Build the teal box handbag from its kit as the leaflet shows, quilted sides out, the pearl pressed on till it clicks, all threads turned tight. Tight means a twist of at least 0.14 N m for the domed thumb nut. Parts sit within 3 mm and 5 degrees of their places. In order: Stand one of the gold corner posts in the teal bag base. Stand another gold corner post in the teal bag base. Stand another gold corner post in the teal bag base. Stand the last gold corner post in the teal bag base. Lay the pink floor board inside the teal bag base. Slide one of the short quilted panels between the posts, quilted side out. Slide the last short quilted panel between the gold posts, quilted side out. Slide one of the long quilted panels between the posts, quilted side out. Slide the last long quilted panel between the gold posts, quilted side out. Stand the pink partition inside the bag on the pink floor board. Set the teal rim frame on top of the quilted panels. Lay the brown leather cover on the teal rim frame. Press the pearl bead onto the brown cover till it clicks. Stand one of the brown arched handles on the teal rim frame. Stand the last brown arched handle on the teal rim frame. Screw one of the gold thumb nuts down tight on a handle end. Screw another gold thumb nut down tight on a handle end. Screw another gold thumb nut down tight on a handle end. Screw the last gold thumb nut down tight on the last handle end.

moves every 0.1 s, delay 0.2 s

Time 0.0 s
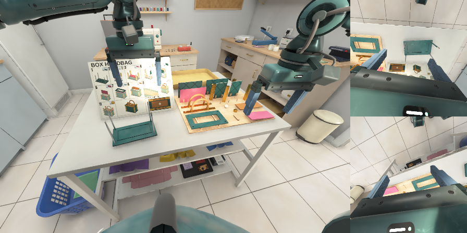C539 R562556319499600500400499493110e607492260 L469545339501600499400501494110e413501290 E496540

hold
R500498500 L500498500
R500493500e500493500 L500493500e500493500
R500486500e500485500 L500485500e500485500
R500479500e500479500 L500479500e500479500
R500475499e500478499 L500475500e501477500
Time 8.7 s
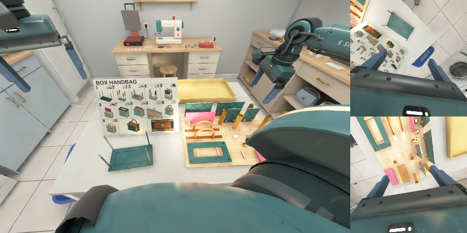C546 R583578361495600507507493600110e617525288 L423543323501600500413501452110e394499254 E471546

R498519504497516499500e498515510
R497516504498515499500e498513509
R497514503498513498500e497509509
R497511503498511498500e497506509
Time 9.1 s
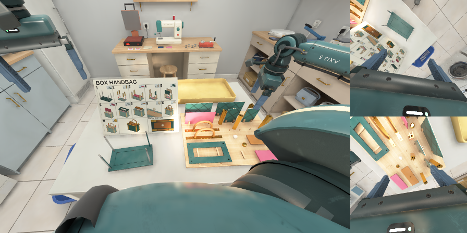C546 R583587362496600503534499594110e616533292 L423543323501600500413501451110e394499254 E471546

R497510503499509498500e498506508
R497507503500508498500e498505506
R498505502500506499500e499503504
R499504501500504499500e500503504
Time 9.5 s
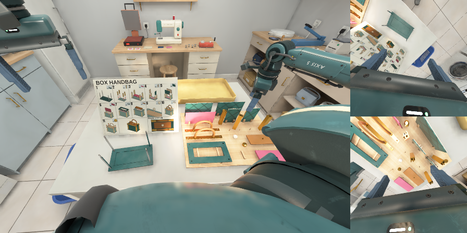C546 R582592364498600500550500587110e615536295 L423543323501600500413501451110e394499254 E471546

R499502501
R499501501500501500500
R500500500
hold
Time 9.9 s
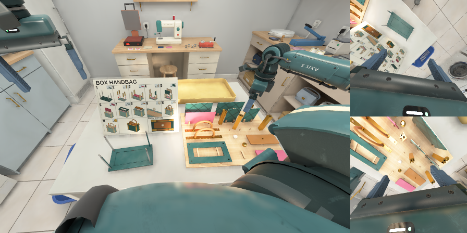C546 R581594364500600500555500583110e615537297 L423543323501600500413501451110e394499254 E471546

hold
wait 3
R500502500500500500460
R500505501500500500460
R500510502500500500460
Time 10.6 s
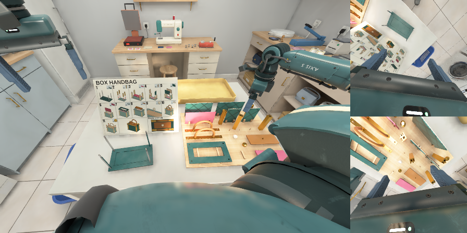C546 R581594364500600500556500583110e615537297 L423543323501600500413500451110e394499254 E471546

R501514502500500500460
R501517503500500500460
R501518503500500500460
R501518503500500500468
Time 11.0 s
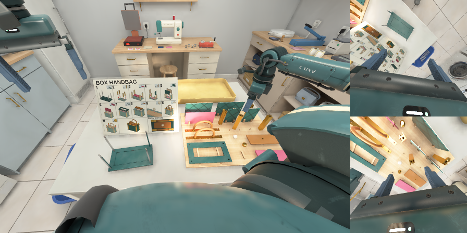C546 R581598365500600500556500583077e614538297 L423543323501600500413501451110e394499254 E471546

R501518503
R501518503
R501519503
R501518503
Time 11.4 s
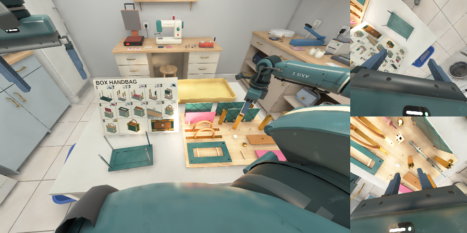C546 R582606366500600500556500583041e613538299 L423543323501600500413501451110e394499254 E471546

R501518503
R500518503
R500518502
R500518501
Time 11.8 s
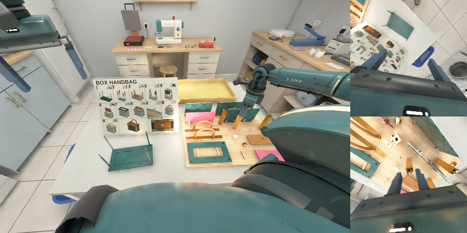C546 R582613368500600500556500583036e612538302 L423543323501600500413501451110e394499254 E471546

R500518500
R501517500
R500516500
R500511500
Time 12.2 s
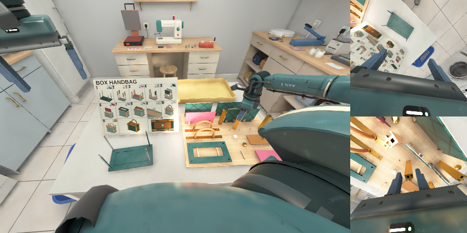C546 R582621368500600500556500583036e611539304 L423543323501600500413501451110e394499254 E471546

R500506500
R500502500
hold
hold
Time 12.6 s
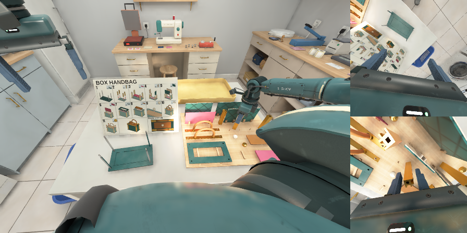C546 R582626368500600500556500583036e610540305 L423543323501600500413501451110e394499254 E471546

R500500500500500500464
hold
hold
hold
hold
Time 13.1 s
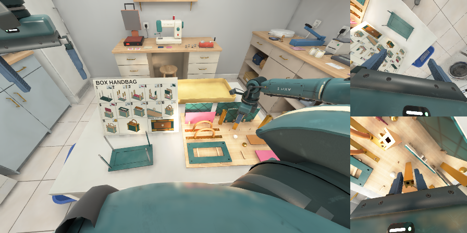C546 R582626368500600500556500583026e610540306 L423543323501600500413501451110e394499254 E471546

hold
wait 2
R500497500 L498500499
R500493500 L495500497500499500500
R500482500 L488500492500496500500
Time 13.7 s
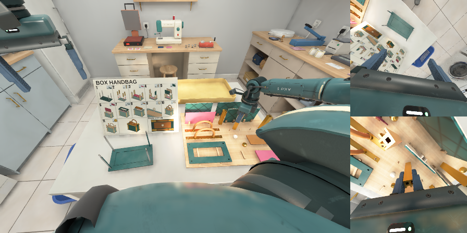C546 R582626368500600500556500583019e610540306 L423543323501600500413500451110e394499254 E471546

R499472500 L480500487500494500500
R495463499 L470500481500491500500
R489458497500501500500 L464500477500489500500
R476455495500504500500 L460500475500488500500
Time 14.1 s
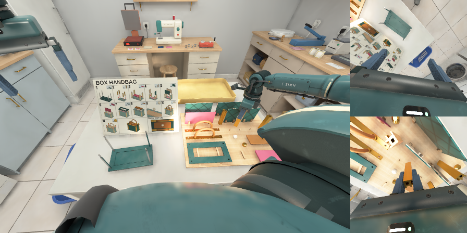C546 R582618368500600500556500583019e611539303 L417543318501600500416500446110e391500250 E471546

R464455492500506500500 L459500475500488500500e482503469
R452457489499507500500 L458500475500487500500e484503469
R445460488499508500500 L459500474500487500500e485505470
R441468487500508500500 L459500474500488500500e486506471
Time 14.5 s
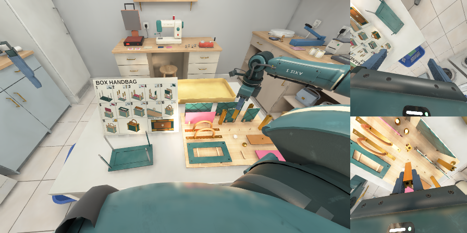C546 R570599365500600501561499579019e612538302 L400543308501600500427501432110e382501238 E471546

R441478486500508500500 L458500474499488500500
R441489486499509501500 L458500474499488500500
R441496487500509501500e473498531 L459500475500487500500e493506486
R441500486500508500500 L460500476500488500500e493507477
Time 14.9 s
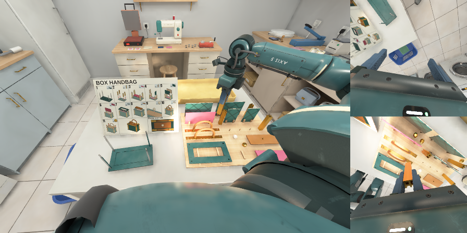C546 R546587359500600501570500571019e606538311 L382543297501600500440501420110e376504225 E471546

R441499486500508500500 L462500476500489500500e494507478
R441500486500509501500 L468501479500490501500
R441501486500509501500 L476501485500492501500
R441500487500509500500 L486499491
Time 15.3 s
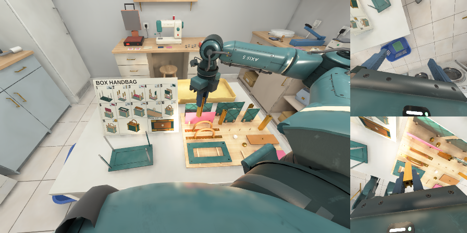C546 R521586353500600500578500562019e593537325 L366543287501600500455501411110e373508216 E471546

R441500487500509500500 L493499496500498500500
R441500486500509501500 L497500499
R442500486500509501500
R441499486500508500500
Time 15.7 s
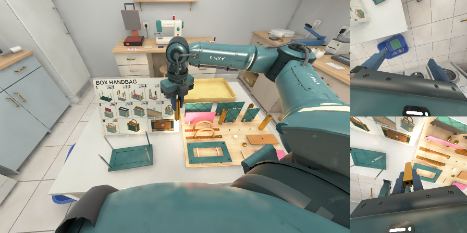C546 R495586348500600500586500551019e572537337 L360543284501600501461501408110e372509212 E471546

R441499487500508500500
R441500486500509501500
R441500486501509501500
R441500487501508501500
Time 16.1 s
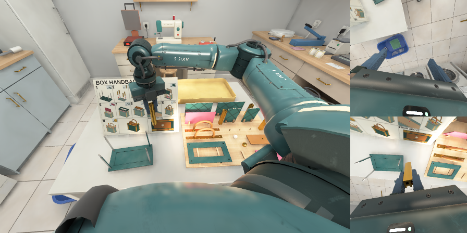C546 R470586342501600499592500540019e548537342 L360543284501600500461501408110e372509212 E471546

R441499487501508501500
R442499487500509501500
R443500488500509500500
R448500489501507500500
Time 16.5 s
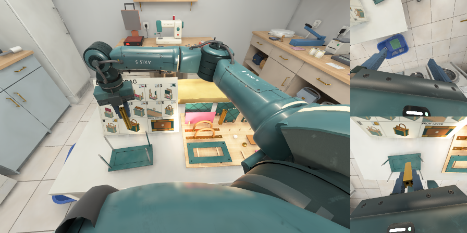C546 R445586336500600500596500528019e523537339 L360543284501600500461501408110e372509212 E471546

R455500490501506501500
R469503494501505501500
R481507497
R492510500
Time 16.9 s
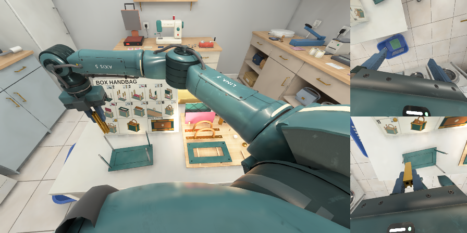C546 R425587330500600499598500518019e501536329 L360543284501600500461501408110e372509212 E471546

R497510501
R500506501
hold
hold
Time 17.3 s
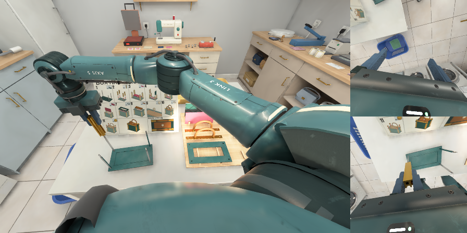C546 R421590330500600500599500516019e496538326 L360543284501600500461501408110e372509212 E471546

R500500500
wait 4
R500501500
R500502500499501500500
R501503500
R501504500
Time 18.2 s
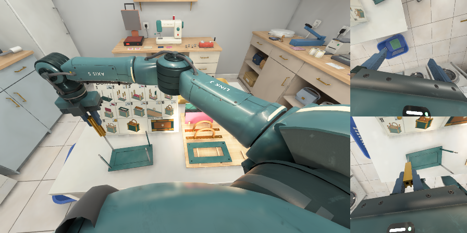C546 R421591330500600500599500517019e496538326 L360543284501600500461501408110e372509212 E471546

R500505500
R500505500
R500504500
R500505500
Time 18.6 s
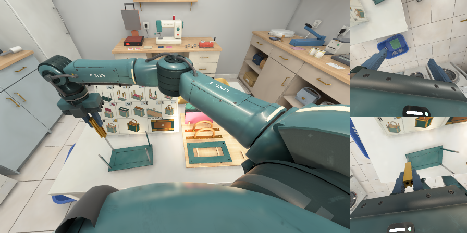C546 R421593330500600499599500516019e496539326 L360543284501600500461501408110e372509212 E471546

R500505500
R500505500
R500504500
R500504500
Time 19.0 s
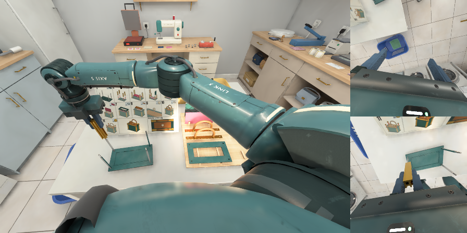C546 R421595330500600499599500516019e496540326 L360543284501600500461501408110e372509212 E471546

hold
hold
hold
R500502500
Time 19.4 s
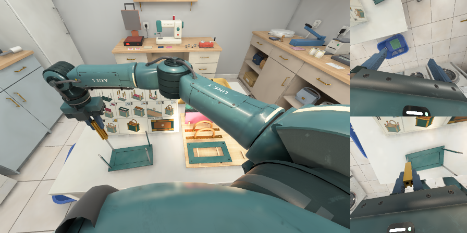C546 R421596330500600499599500516019e496541326 L360543284501600500461501408110e372509212 E471546

R500506500
R500513500
R500519500
R500524500
R500526500
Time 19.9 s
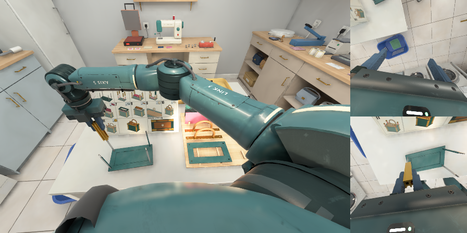C546 R421599330500600499599500516019e496542326 L360543284501600500461501408110e372509212 E471546

R500526500
R500526499
R500527499
R500526500
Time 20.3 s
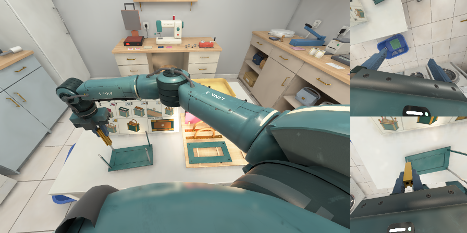C546 R421610330500600499599500516019e496548325 L360543284501600500461501408110e372509212 E471546

R500525500
R500522500
R500515500
R500508500
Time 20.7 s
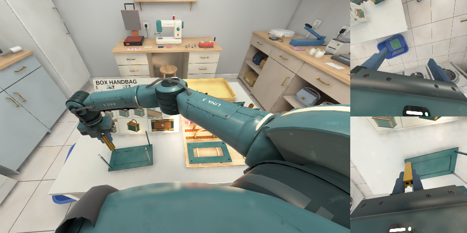C546 R421621330500600499599500516019e495553323 L360543284501600500461501408110e372509212 E471546

hold
hold
hold
R500501500499500500513
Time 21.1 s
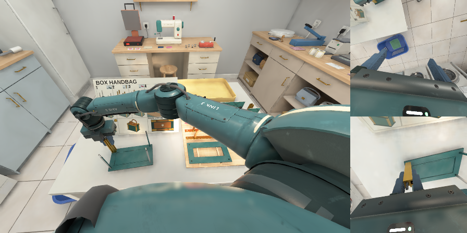C546 R421625330500600499599500516019e494556322 L360543284501600501461501408110e372509212 E471546

hold
hold
hold
hold
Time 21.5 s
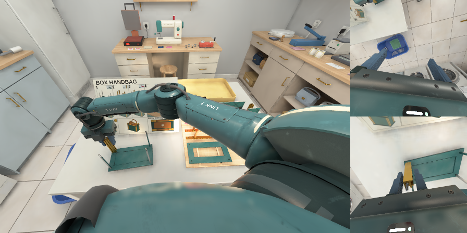C546 R421626330500600498599500516032e494556322 L360543284501600500461501408110e372509212 E471546

hold
R500495500
R500489500
R500476500
R500466500
R501463500
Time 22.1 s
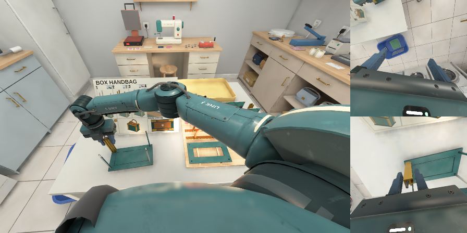C546 R421623330500600499599500516032e495555322 L360543284501600500461501408110e372509212 E471546

R504469501500500500504
R512481504
R522492507
R536498512500499500500
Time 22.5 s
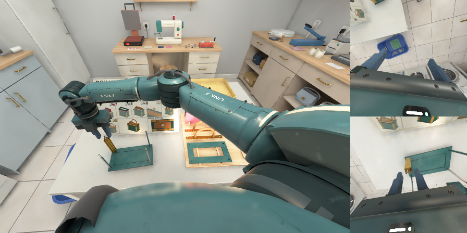C546 R422609330500600499599501516035e497548325 L360543284501600501461501408110e372509212 E471546

R548500516
R557501518500498499500
R560501519499498499500
R561500520
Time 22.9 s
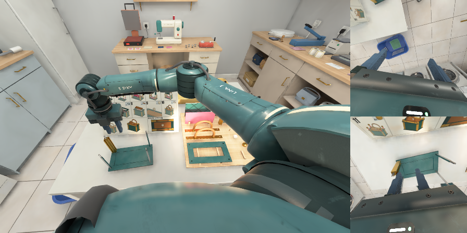C546 R436607335499600499599501517036e511546334 L360543284501600501461501408110e372509212 E471546

R561501520499498500500
R561501519
R561501519500498499500
R561500520
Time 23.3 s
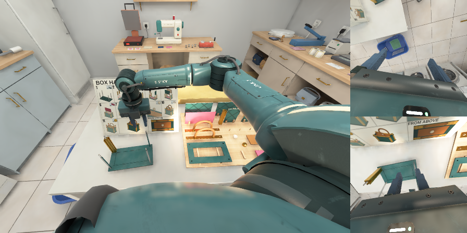C546 R461607343499600499598501519036e537546341 L360543284501600501461501408110e372509212 E471546

R561500520500498499500
R561500519
R561501519499498500500
R561501520
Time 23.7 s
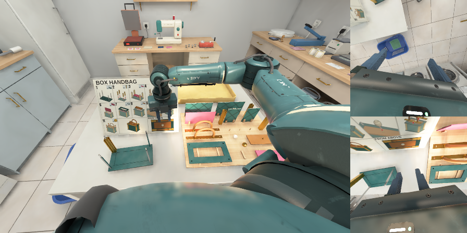C546 R487607351500600499598501522036e561545340 L360543284501600500461501408110e372509212 E471546

R560500520500499499500e544493479
R560500519500499499500e539493478
R560500519500498500500e537493476
R561500520500498500500
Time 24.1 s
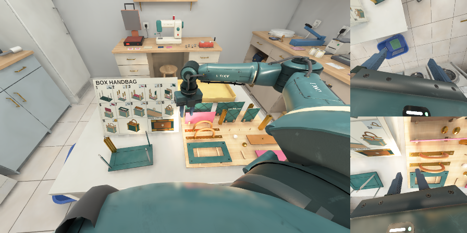C546 R513607360500600499597501524036e582543332 L360543284501600501461501408110e372509212 E471546

R560499520
R560500519500498499500
R560500520
R561500520
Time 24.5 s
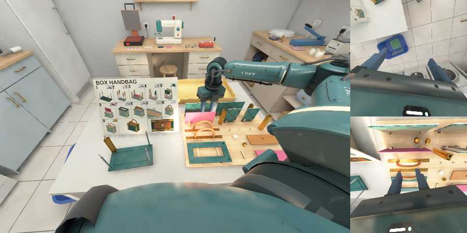C546 R538607368499600499597501526036e597541322 L360543284501600500461501408110e372509212 E471546

R561501520501498500500
R560500519
R560500519500498499500
R560500520500498499500
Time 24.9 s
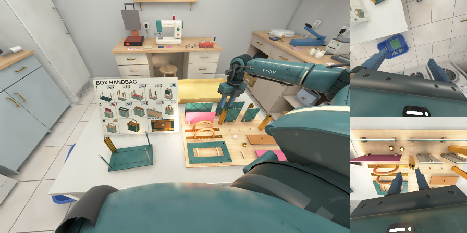C546 R564607376499600499596501528036e604540314 L360543284501600501461501408110e372509212 E471546

R560500520 L500500500
R555500518500499500500
R547501515500498500500
R533506511
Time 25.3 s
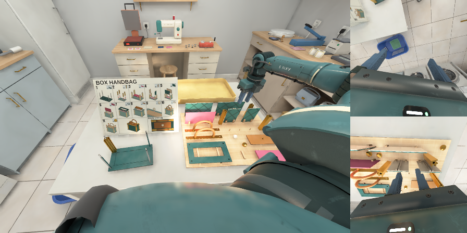C546 R590607385500600500595501531036e605540312 L360543284501600501461501408110e372509212 E471546

R521512507
R510515504
R503513502
R499507501501500499500
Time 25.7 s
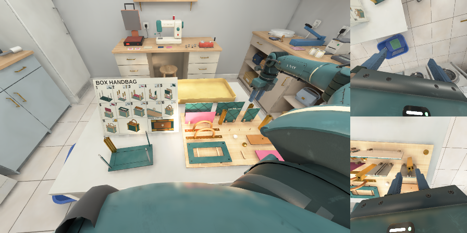C546 R605610389499600499595501532036e602542316 L360543284501600501461501408110e372509212 E471546

hold
R500500500
hold
hold
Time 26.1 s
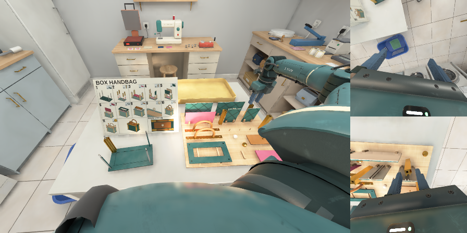C546 R606613390500600500595500532036e602543316 L360543284501600500461501408110e372509212 E471546

R499503500
R499506499
R499514499500499500500
R499520500
R499523500
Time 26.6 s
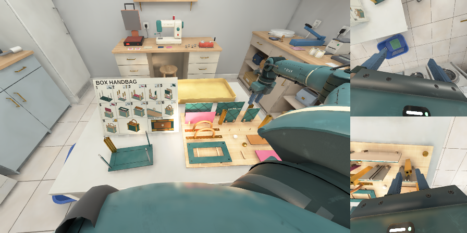C546 R606614390500600500595500532036e601543317 L360543284501600500461501408110e372509212 E471546

R500522500e494503506
R500516500
R500509500
hold
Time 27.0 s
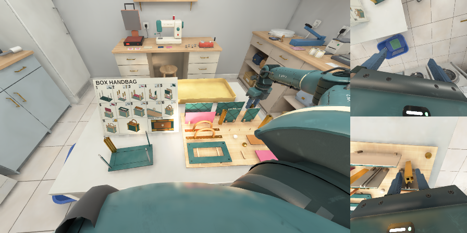C546 R605624390500600500594500533036e599545318 L360543284501600500461501408110e372509212 E471546

R500501500
hold
R500500500501500500464
R500500500
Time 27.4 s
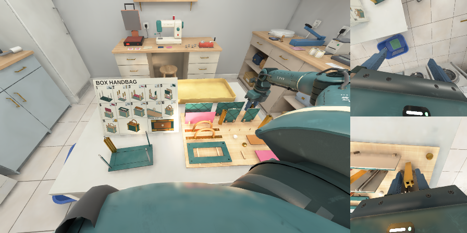C546 R606626390500600500594500533036e599546319 L360543284501600500461501408110e372509212 E471546

hold
hold
hold
hold
